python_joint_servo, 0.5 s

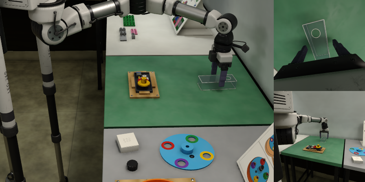R joints -50 100 101 67 77 84 -39, 851 184 40, -1 1 -100, 39 -92 -1, 86. Torso joints 538. Base. Camera 865 -1127 735, -22 83 -52, 96 27 2
arm.servo_j([-0.865, 1.743, 1.761, 1.172, 1.342, 1.473, -0.678])
arm.gripper.move(0.086)
torso.move(0.538)
base.move(0.000, 0.000, 0.000)

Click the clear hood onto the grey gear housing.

arm.servo_j([-0.866, 1.729, 1.775, 1.186, 1.359, 1.449, -0.689])
arm.gripper.move(0.038)
